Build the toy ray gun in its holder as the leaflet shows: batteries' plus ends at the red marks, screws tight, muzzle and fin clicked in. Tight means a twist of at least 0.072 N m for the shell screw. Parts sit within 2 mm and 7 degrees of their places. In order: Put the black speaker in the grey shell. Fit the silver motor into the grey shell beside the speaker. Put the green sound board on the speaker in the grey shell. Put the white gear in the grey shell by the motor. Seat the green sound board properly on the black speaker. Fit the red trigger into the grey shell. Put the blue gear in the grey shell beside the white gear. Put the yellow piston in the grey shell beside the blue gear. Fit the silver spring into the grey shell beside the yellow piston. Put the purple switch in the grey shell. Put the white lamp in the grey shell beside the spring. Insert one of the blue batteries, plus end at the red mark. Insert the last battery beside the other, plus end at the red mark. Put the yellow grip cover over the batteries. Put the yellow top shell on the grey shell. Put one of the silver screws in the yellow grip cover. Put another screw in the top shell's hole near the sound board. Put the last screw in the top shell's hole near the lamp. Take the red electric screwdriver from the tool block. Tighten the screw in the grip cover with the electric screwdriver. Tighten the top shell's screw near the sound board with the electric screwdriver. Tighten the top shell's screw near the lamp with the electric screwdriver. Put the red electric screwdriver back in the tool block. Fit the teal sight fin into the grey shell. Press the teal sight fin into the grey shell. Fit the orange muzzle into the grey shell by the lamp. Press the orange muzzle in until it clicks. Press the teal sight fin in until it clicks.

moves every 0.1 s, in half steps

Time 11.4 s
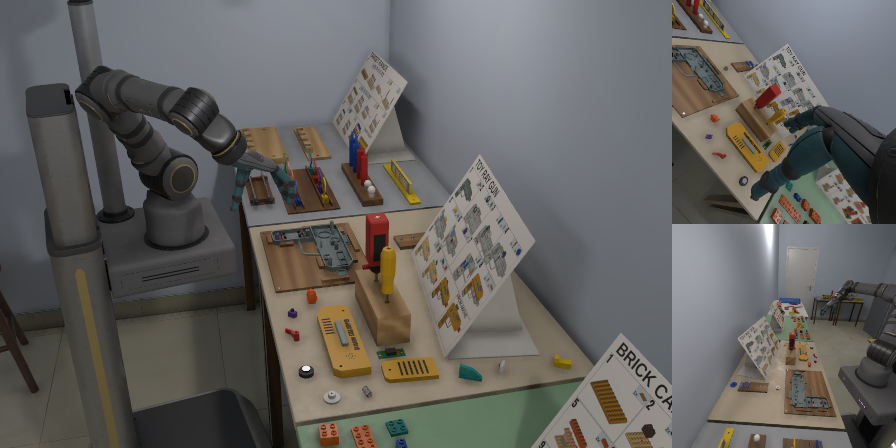C528 R463644543500600500593500536080t513490603i518589604m503590605e387606587

R503500501
R503494501
R503482501e500482500
R501464502e500464500
R501446502e500450500
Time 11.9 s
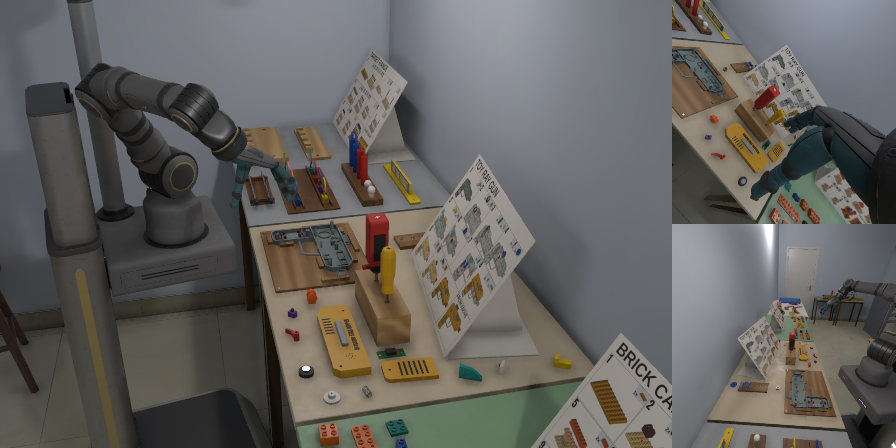C528 R463641543500600500593500536080t513490603i518589604m503590605e387604587

R501438502e503446501
R503438501e503446501
R503444501e502446499
R503444501e500446500
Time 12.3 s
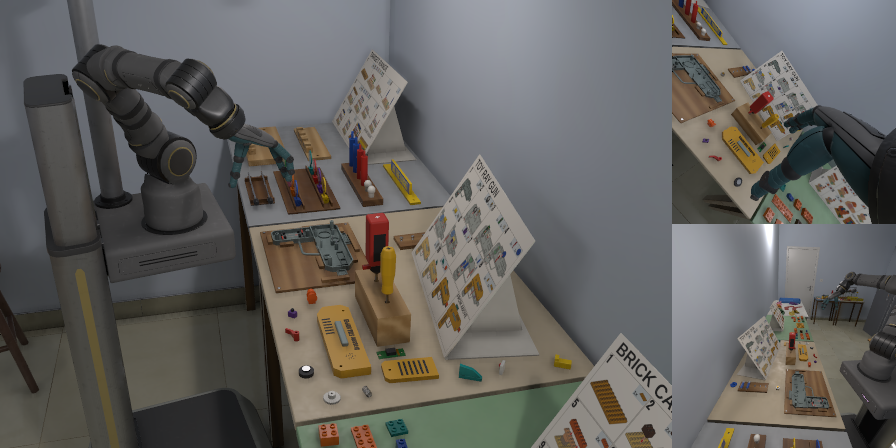C528 R463631543500600500593500536080t513490603i518589604m503590605e387595587

R503450501e499446498
R501462502e497450499
hold
hold
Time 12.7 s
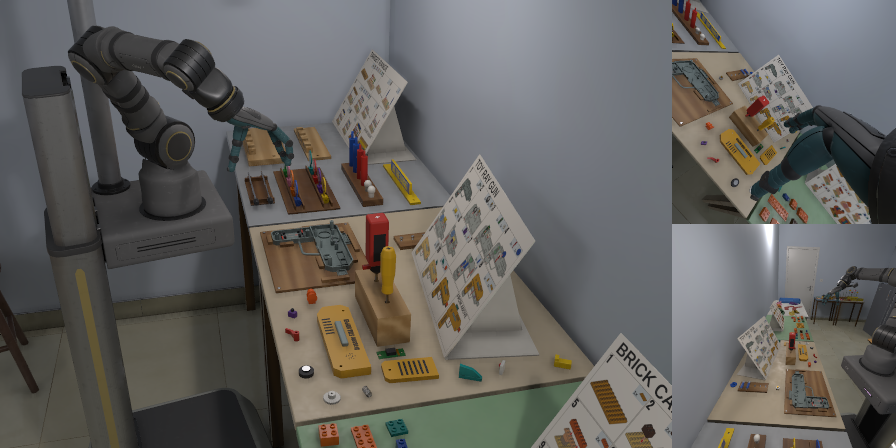C528 R463624543500600500593500536080t513490603i518589604m503590605e387587587

R503498501
hold
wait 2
R501496502
R501490502497502499500
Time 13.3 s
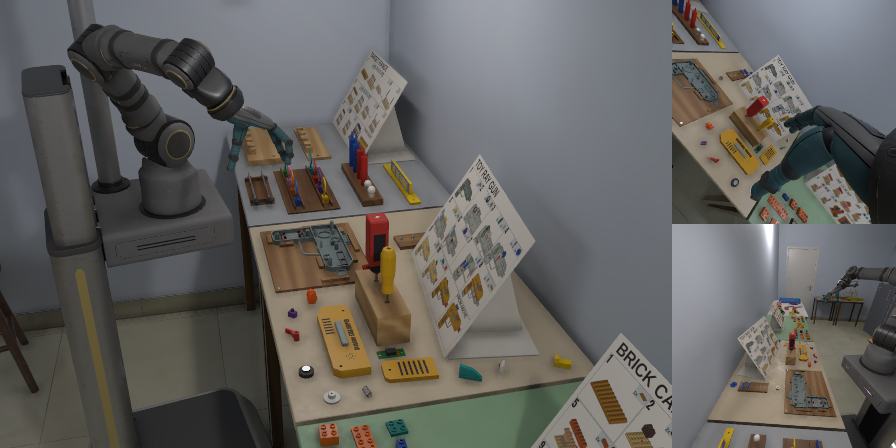C528 R463624543500600500593500536080t513490603i518589604m503590605e387587587

R498478501493502497500
R497462499488504496500
R494448502484506494500
R496438505479508495500e501478548
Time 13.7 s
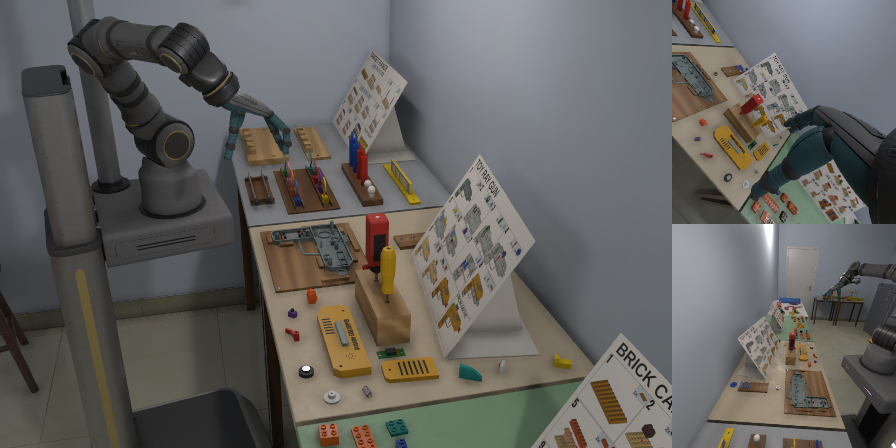C528 R462617542503600493594500533080t513490603i518589604m503590605e386585590

R497430509477508494500e508474558
R502426513473508496500e515472565
R508428516472508497500e523472566
R517436518471506503500e533472567
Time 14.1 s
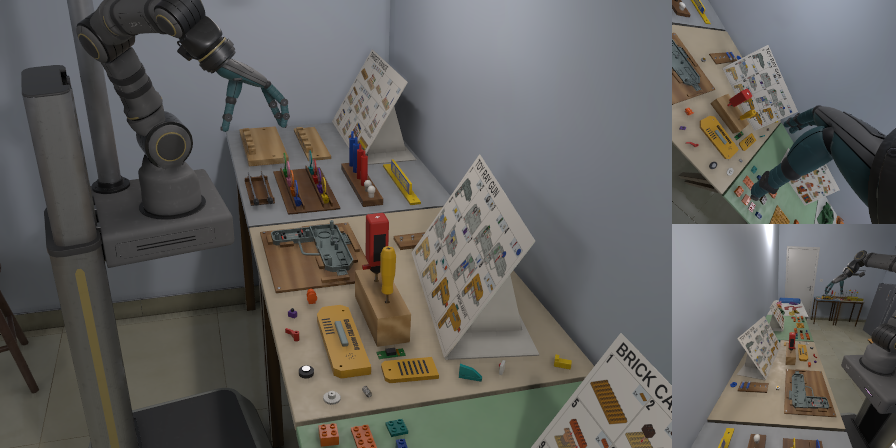C528 R462605544504597477596502528080t513490603i518589604m503590605e388581600

R527450518473506506500e545474564
R538466518475504510500e555478557
R548486511479504512500e567484546
R557510502484504516500e576488533
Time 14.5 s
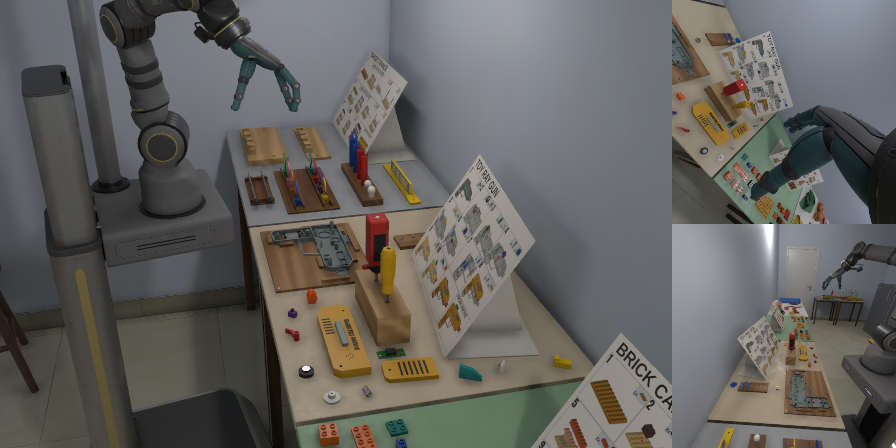C528 R468599546498593463596511525080t513490603i518589604m503590605e396577610

R562534492491504516500e582494517
R561556480498502516500
R556574469506502515500
R551590461512502514500e573510465
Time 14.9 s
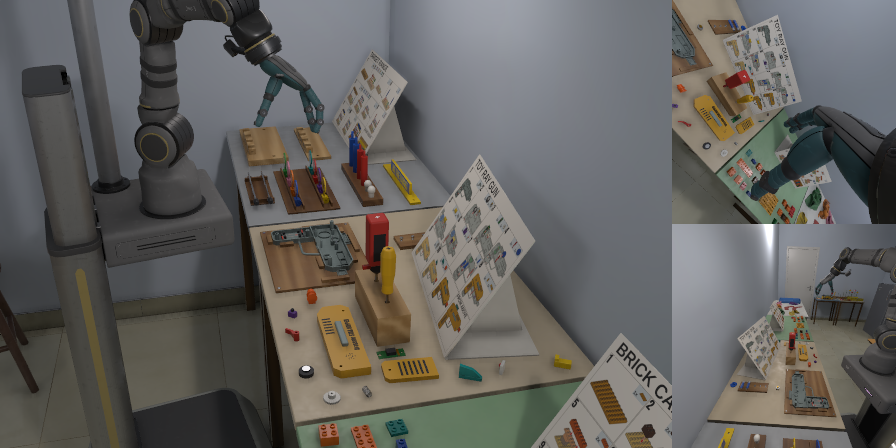C528 R477609543489592463595521523080t513490603i518589604m503590605e410576611

R542600455516502509500e561516451
R530606448522504504500e547520437
R520606448528504498500e534524429
R510596450529506493500e521524428
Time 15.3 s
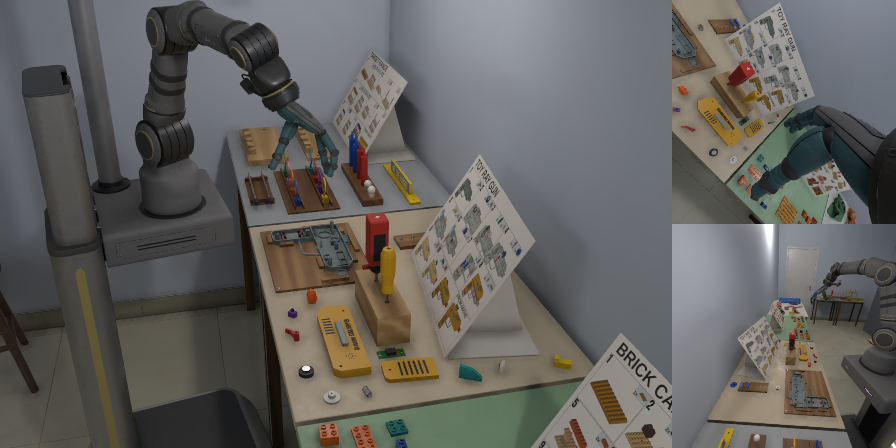C528 R482626535486596475595520524080t513490603i518589604m503590605e419579602

R503586454528508491500e508526430
R498574458525508488500e499526433
R497562463524508486500e492524438
R495548467520508484500e487522446
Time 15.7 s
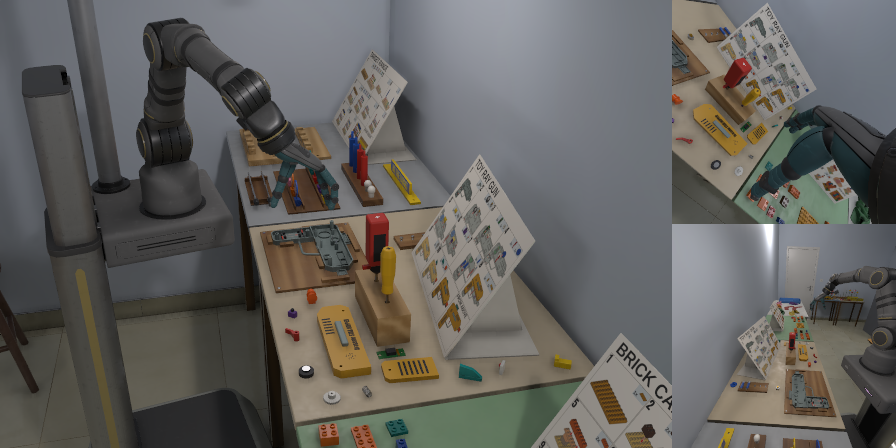C528 R482639528492599491597510522080t513490603i518589604m503590605e420584591

R494538473519506485500e484518455
R494528477515506487500e485516464
R496518483510504491500e488512475
R498510489506504494500
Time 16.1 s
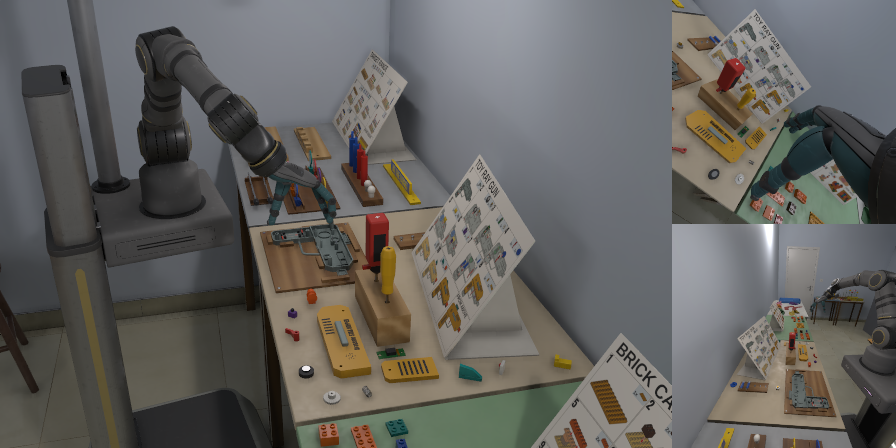C528 R481643525499600499598501519080t513490603i518589604m503590605e418586584

R499504496502502496500
hold
R501500502
hold
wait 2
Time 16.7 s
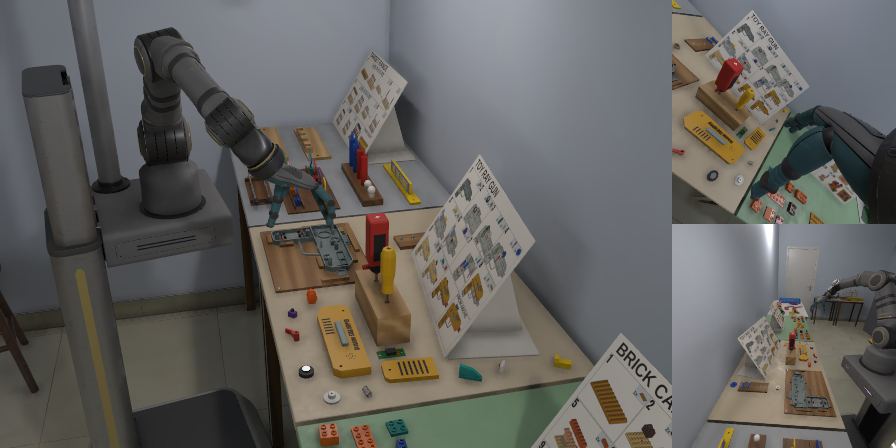C528 R481644524500600500598500519080t513490603i518589604m503590605e417587583

hold
hold
R502498503
hold
hold
R503500501
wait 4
Ri501500500m501500500
Ri502500500
Rm502500500
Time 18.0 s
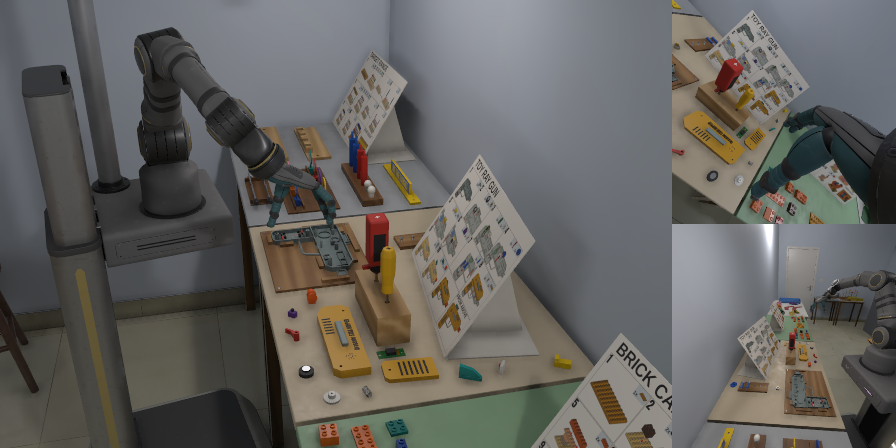C528 R482644525500600500598500519080t513490603i519589604m504590605e417587584

hold
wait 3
R504524495t500502501i500495501m500497500
R508552490t500508501i500489501m500492500
R508590490t500512501i500486501m500488500
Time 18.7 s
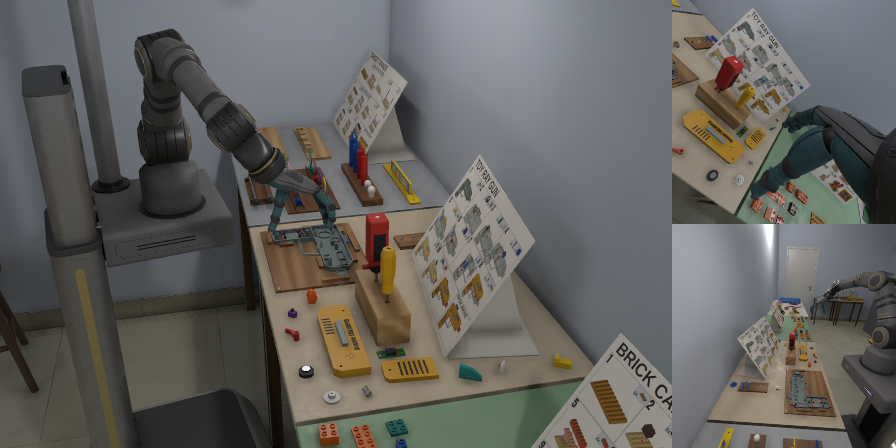C528 R482647524500600500598500519080t513491604i520584605m505587605e418588582

R506616494t500512501i500488500m500488500
R502630499500500500500i500489500m500488500
R501636502t500506499i500491500m500488500
R501636502t500503498i500496500m500495500
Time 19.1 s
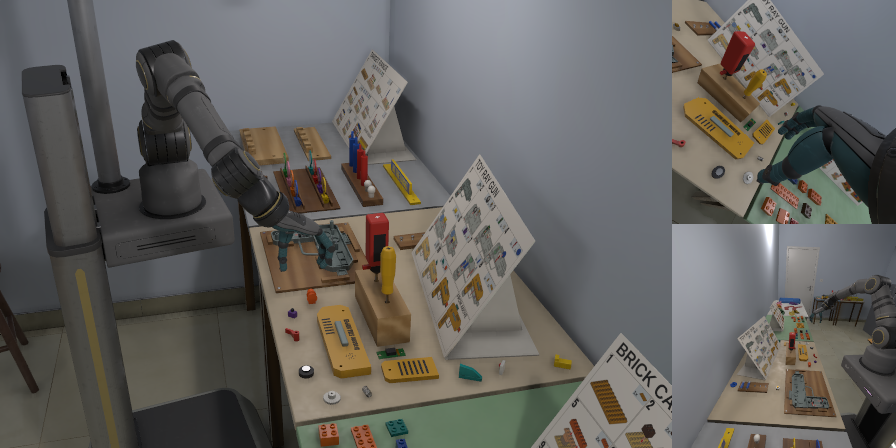C528 R482667523500600500598500519053t513504605i520569606m505572605e419592577

R501638502t500506499i500497500m500495500
R499638503t500502500i500497500
R501638502t501514499i500491499m500491498
R501638504t500503500i500499500m500498500
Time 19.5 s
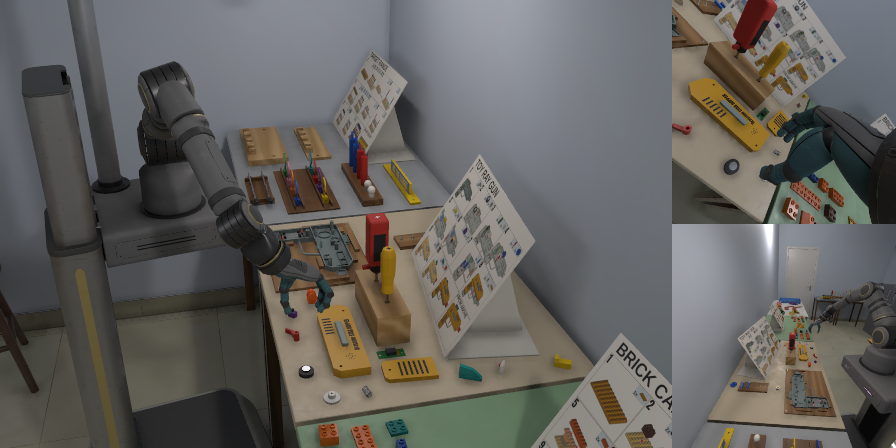C528 R482691523500600501598500519042t513510605i520564605m505566605e421601569

R502634503t500505500i500499500m500497500
R501620502t499499500i500504500m500503501
R501598502
R501562502t500499500m500502500
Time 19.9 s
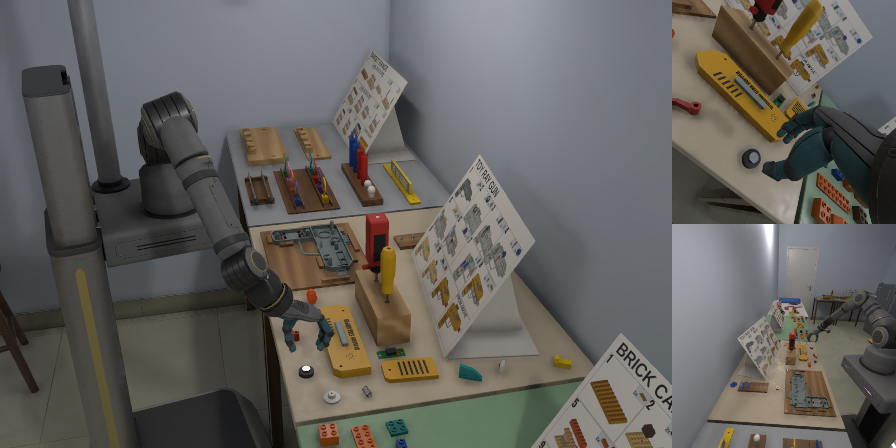C528 R483711523500600501598500519038t513514604i520565605m505565605e422613562

R501530502
hold
hold
hold
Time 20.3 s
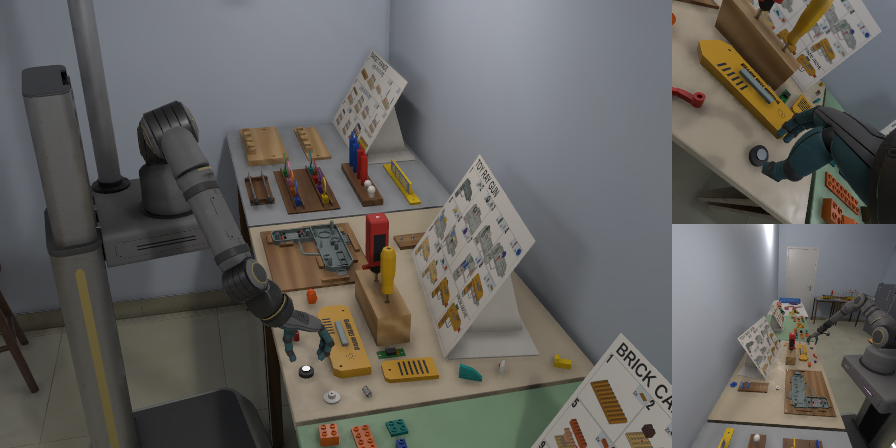C528 R483715523500600500598500519040t513513604i520566605m505566605e422615560

R498522504
R497542507
R498552508
R499544506
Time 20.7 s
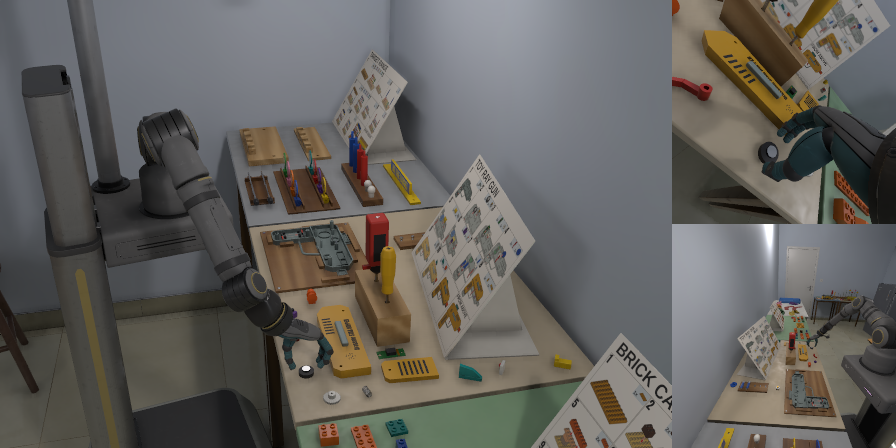C528 R482722524500600500598500519040t513513604i520566605m505566605e422618559

R501528504
R501514502
hold
Rt500503500i500497500m500497500
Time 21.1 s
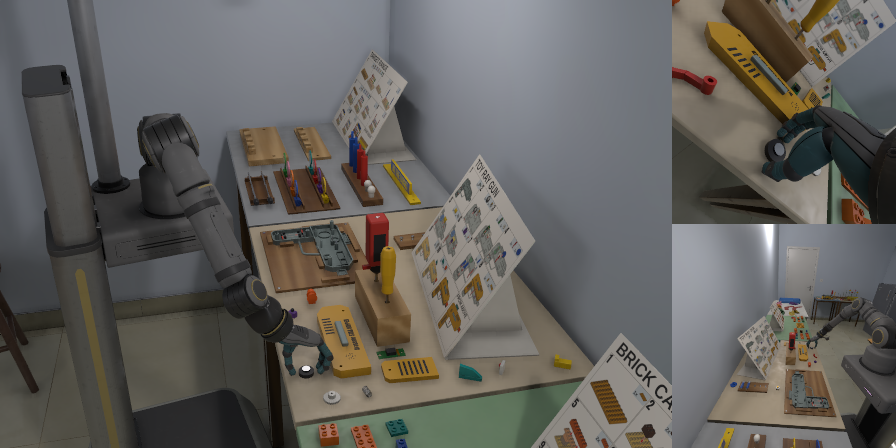C528 R482724524500600500598500519040t513513604i520565605m505566605e422621558

Rt500505500i500495500m500495500
Rt500505500
Rt500505500i500495500m500495500
Rt500504500i500496500m500495500
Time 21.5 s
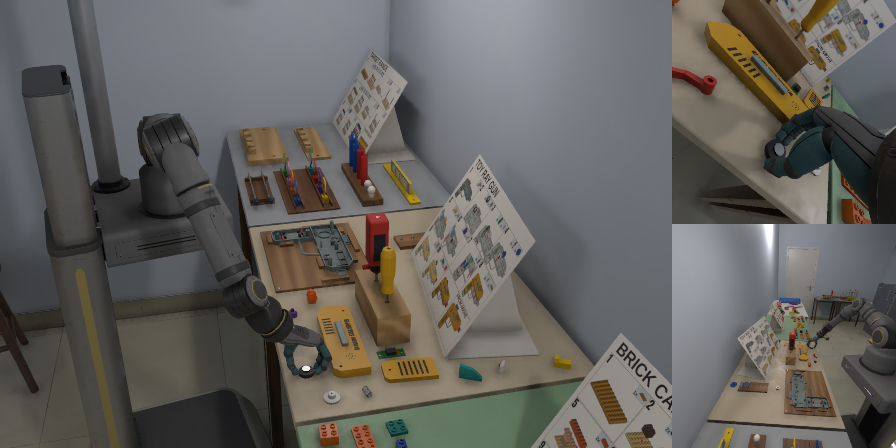C528 R482724524500600500598500519029t513519605i520560605m505560605e422621558

Rt500504500i500496500m500495500
Rt500504500i500496500m500495500
Rt500501500i501500500m500499500
Rt500505499i500499500m500498499
Rt500509497i500497499m500497498
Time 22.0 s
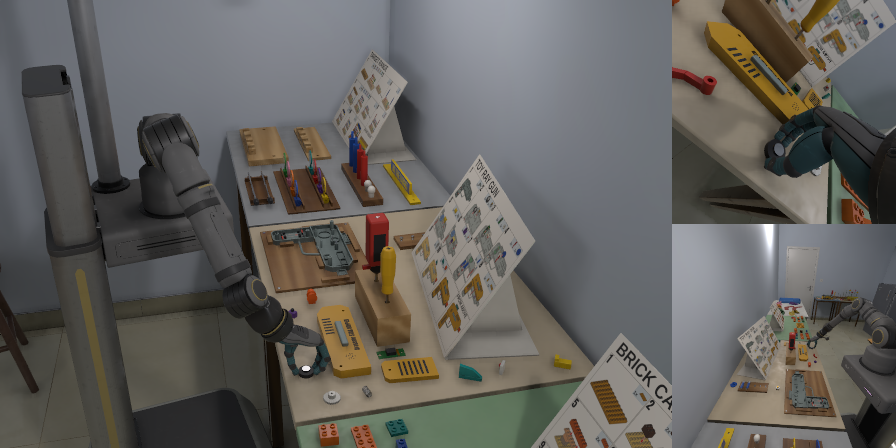C528 R482724524500600500598500519026t513519605i520558605m505558606e422621558

R501496502t501512497i499495499m500495498
R501476502
R500456507500498500500i499494499m500494498
R501448531500490500500
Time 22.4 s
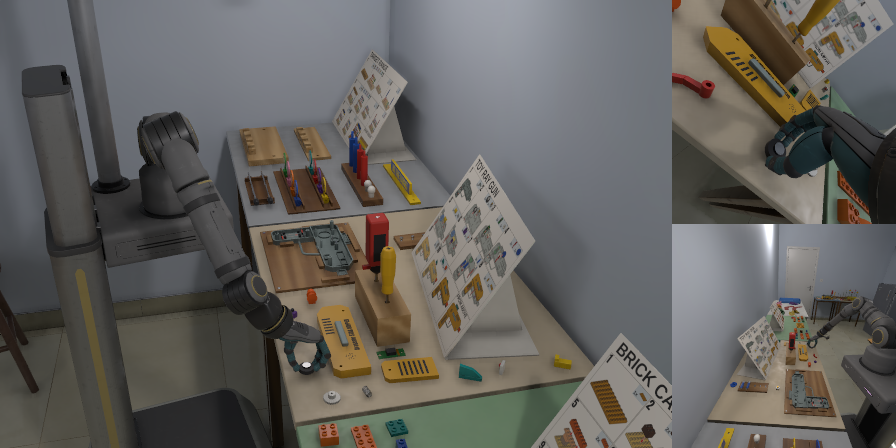C528 R482721524500600500598500519024t513521604i520557605m506558605e422619559

R504452560500480500500
R508462594500470500500
R508468615500462500500
R510472629500458500500
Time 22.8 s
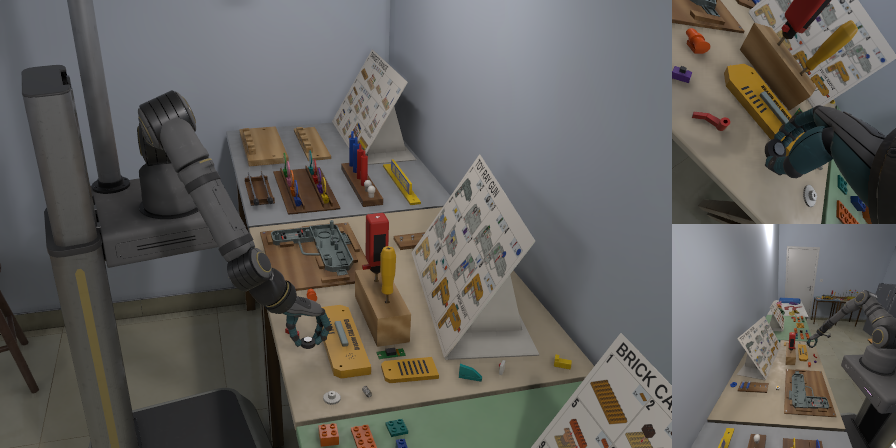C528 R483714537500600500594500533023t513521604i520557605m506557605e421610563

R507474633501456502500
R509474634501456502500
R509474634501456502500
R509474634502456499500
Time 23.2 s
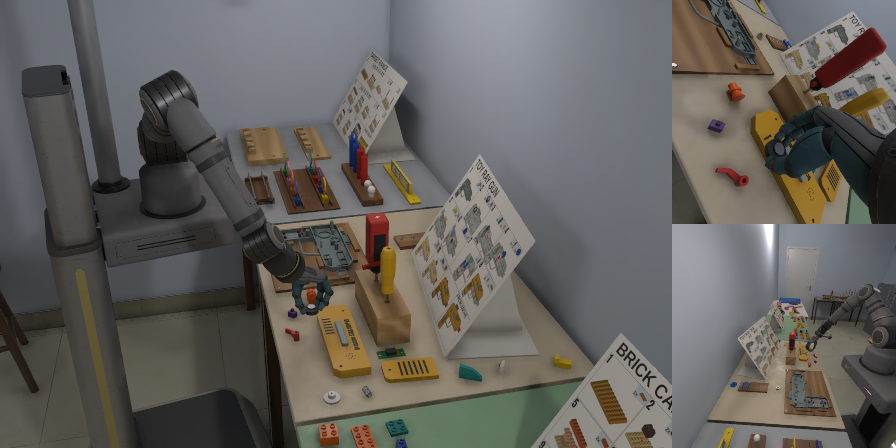C528 R484710559500600500583500556023t513521604i520557605m506557605e422602568

R509474634502456499500
R509474634501454502500
R509476634501456502500
R509482634501456502500
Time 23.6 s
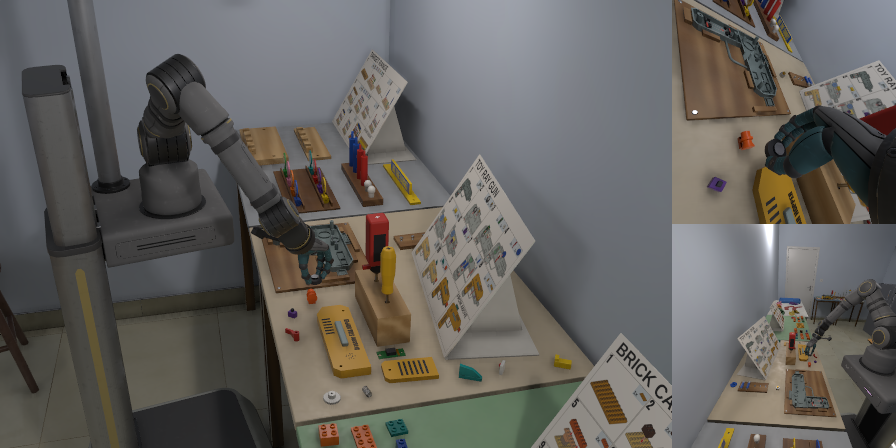C528 R486706581500600500566500575023t513521604i520557605m506557605e425597574

R507490635500456500500
R508500637500456500500
R510508636500456500500
R509514634501456502500
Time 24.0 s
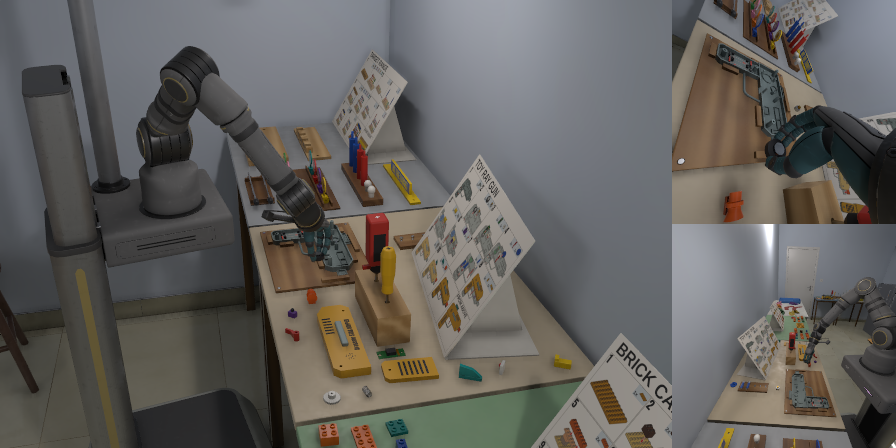C528 R487705601500600500548500588023t513521604i520557605m506557605e431596579

R509516634503456501500
R507518635502456499500
R509518634500456500500
R510516636500456500500
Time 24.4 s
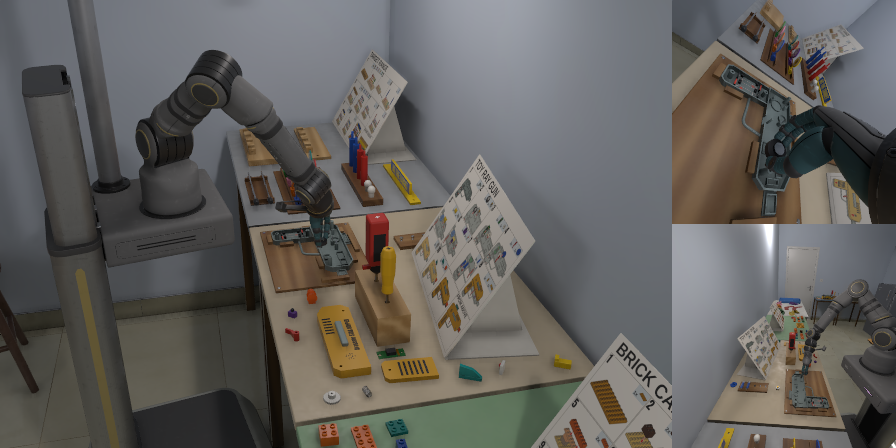C528 R489708626500600500521500598023t513521604i520557605m506557605e442599584

R509516634500456500500
R507516635500456500500
R506518631500456500500
R506516616502462499500
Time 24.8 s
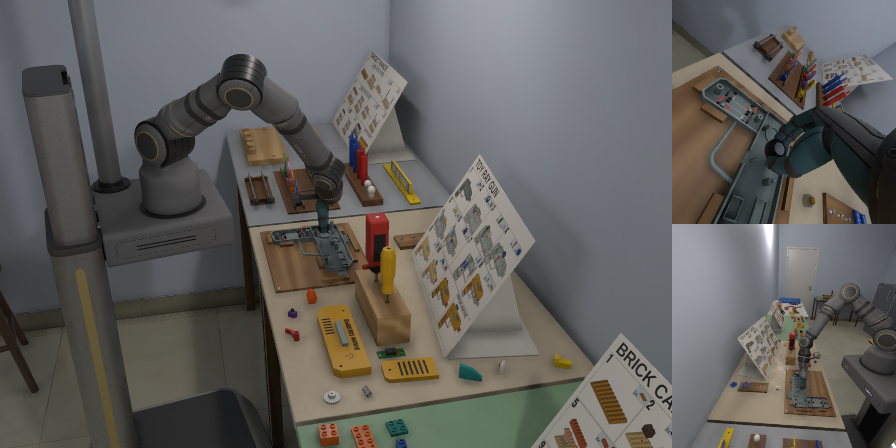C528 R490711649500600500495500600023t513521604i520557605m506557605e454604595

R505512593502470499500
R503506558502482499500
R503502529
hold
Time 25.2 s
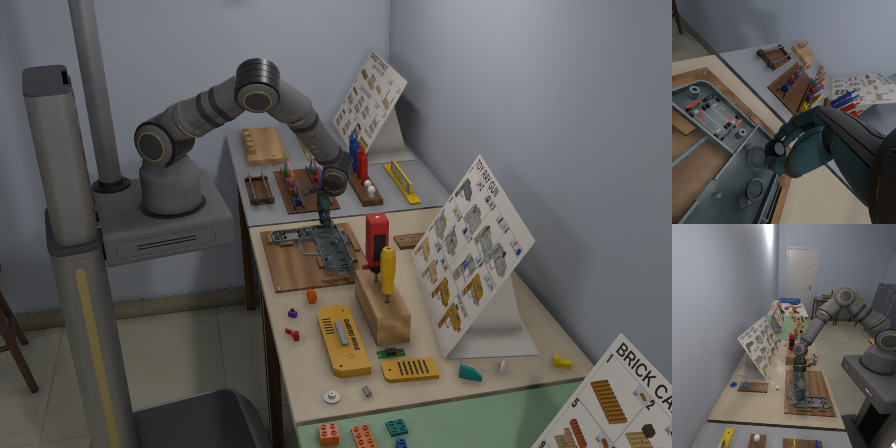C528 R491713661500600500482500598023t513521604i520557605m506557605e459608602

hold
R500500500
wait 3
R501498497
hold
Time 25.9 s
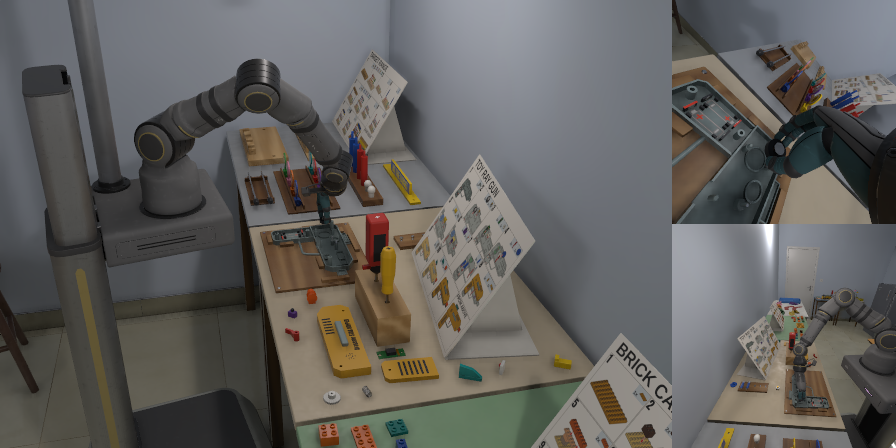C528 R491713661500600500482500598023t513521604i520557605m506557605e459608602

hold
R499500498
hold
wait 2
R498516497499498503500
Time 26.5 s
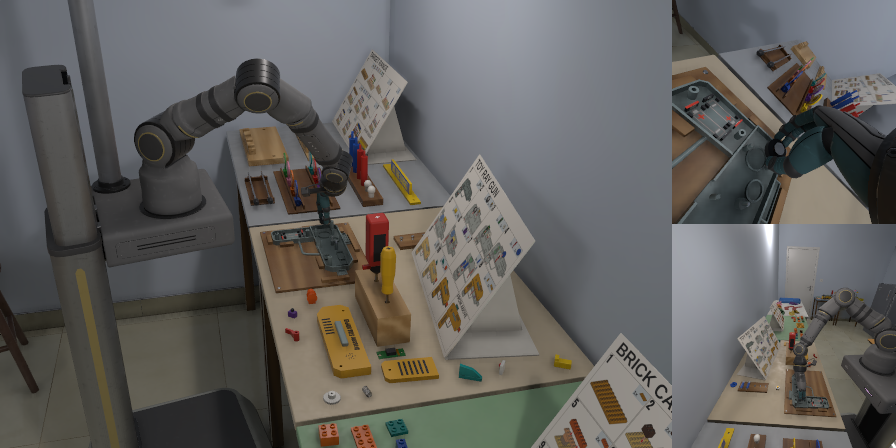C528 R491713661500600500482500598023t513521604i520557605m506557605e459608602

R496530493498496504500
R496538493498496504500
R497534495
R498528497
